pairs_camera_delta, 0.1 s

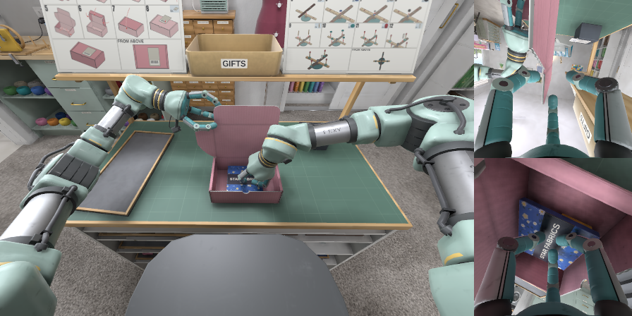R 50 74 624, -24 47 85, -20 83 -52, 24, tips 0 -23 146, 12 7 143, -20 11 146. L -69 -132 551, 96 26 14, -10 -17 98, 48, tips 0 33 146, 28 -16 146, -27 -16 146. Base. Head 0 46. Camera 545, 0 -69 -72

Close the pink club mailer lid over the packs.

R: position x=+2 y=+8 z=+6 rotation rx=-0.4 ry=+0.2 rz=+0.0 grip=+26 thumb thumb_x=+0 thumb_y=+0 thumb_z=+0 index index_x=+33 index_y=+19 index_z=+9 middle middle_x=+0 middle_y=+0 middle_z=+0 | L: position x=+15 y=+0 z=+1 rotation rx=+0.0 ry=-0.1 rz=-0.2 grip=+6 thumb thumb_x=+0 thumb_y=+2 thumb_z=+1 index index_x=+3 index_y=-2 index_z=+1 middle middle_x=-3 middle_y=-2 middle_z=+1 | base forward=+0 left=+0 turn_left=+0.0
